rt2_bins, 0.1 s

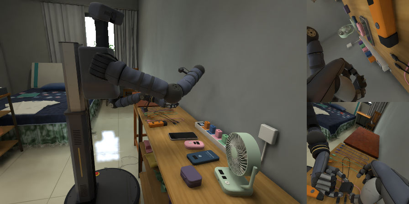R 530 3 194, -28 0 -96, 0 100 0, 28, tips 15 17 124, 15 76 125, 7 44 74, -10 40 66, -21 39 60. L 496 0 132, 99 0 -17, 0 100 0, 16, tips 15 -25 124, 15 -68 125, 7 -45 63, -10 -43 56, -22 -42 51. Base. Camera 139 -950 442, 21 94 -28, 98 -21 3

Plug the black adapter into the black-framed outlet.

0 126 128 117 128 130 128 180 128 128 128 128 128 128 128 128 128 128 128 128 128 128 128 128 128 128 128 128 128 252 128 128 128 128 128 128 128 128 128 128 128 128 128 128 128 128 128 128
